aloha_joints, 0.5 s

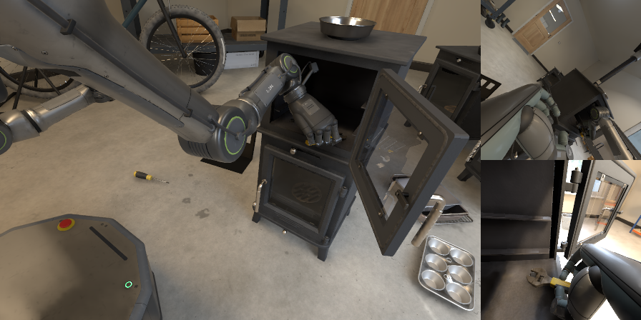R joints 39 8 63 -35 -100 124, 751 -406 511, 39 -19 -90, -44 -90 0, 5, tips 21 38 128, 22 68 130, 8 54 75, -12 52 66, -26 50 60. L joints 5 4 96 86 -52 14, 580 72 602, 0 -100 0, -100 0 1, 19, tips 20 -30 128, 20 -82 130, 7 -51 88, -12 -48 78, -26 -47 71. Torso joints 461. Camera 55 -580 921, 66 46 -59, 59 -81 3
[0.082, 0.075, 1.682, 1.494, -0.906, 0.244, 0.17, 0.020, -0.030, 0.128, 0.020, -0.082, 0.130, 0.007, -0.051, 0.088, -0.012, -0.048, 0.078, -0.026, -0.047, 0.071, 0.681, 0.144, 1.106, -0.604, -1.752, 2.166, 0.05, 0.021, 0.038, 0.128, 0.022, 0.068, 0.130, 0.008, 0.054, 0.075, -0.012, 0.052, 0.066, -0.026, 0.050, 0.060, 0.461]

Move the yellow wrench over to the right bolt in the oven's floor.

[0.082, 0.075, 1.682, 1.495, -0.906, 0.243, 0.17, 0.020, -0.030, 0.128, 0.020, -0.082, 0.129, 0.007, -0.051, 0.088, -0.012, -0.048, 0.078, -0.026, -0.047, 0.070, 0.687, 0.141, 1.092, -0.605, -1.751, 2.179, 0.00, 0.024, 0.061, 0.116, 0.027, 0.046, 0.115, 0.008, 0.054, 0.074, -0.012, 0.052, 0.066, -0.026, 0.050, 0.060, 0.462]
